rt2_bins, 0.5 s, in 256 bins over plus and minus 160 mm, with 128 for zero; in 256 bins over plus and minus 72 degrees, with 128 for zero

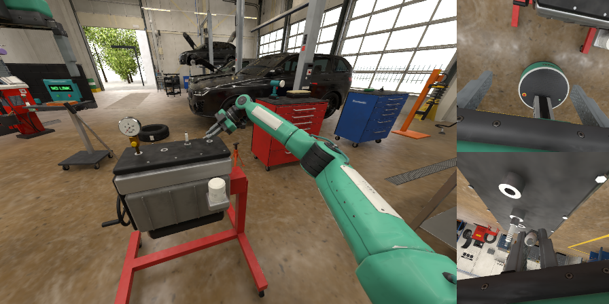R 799 -158 72, 16 76 -63, -89 -17 -43, 16. L 614 235 336, 0 0 -100, 0 -100 0, 110. Camera 142 -29 336, 84 -28 -47, -32 -95 0

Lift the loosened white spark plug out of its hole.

0 126 128 95 140 170 104 255 128 128 128 128 128 128 0
